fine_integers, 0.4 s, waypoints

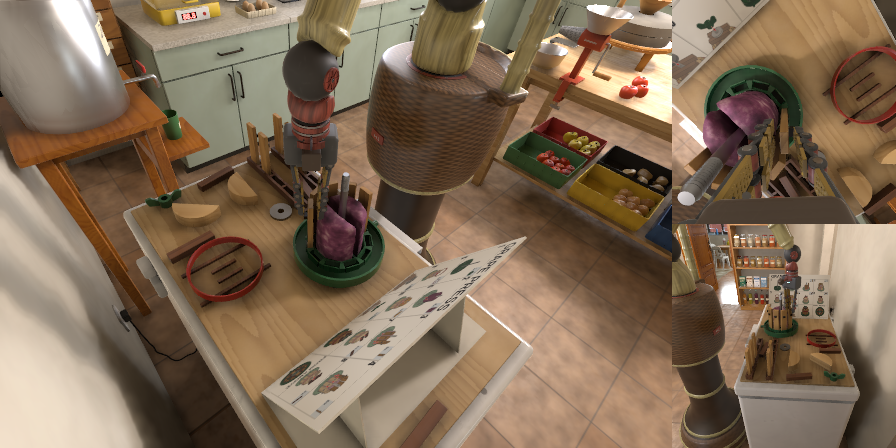R 527 242 171, -1 0 -100, 92 -39 -1, 26. Base. Camera 746 709 674, -35 -58 -73, -88 46 6
52674,24219,17144,-26214,-17277,156,2617,0,0,0

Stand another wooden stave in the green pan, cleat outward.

52815,24208,18854,-26214,-17277,158,2617,-5,0,2
